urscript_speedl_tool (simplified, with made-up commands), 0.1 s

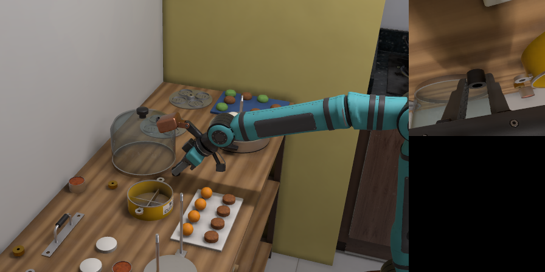R -57 967 1445, -61 77 20, -31 0 -95, 27. Camera 1019, 1 50 86, 100 -3 0

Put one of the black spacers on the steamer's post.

speedl(in_tool([-0.058, -0.164, -0.154, 0.00, 0.00, 0.00]), a=5)
rq_move(207)
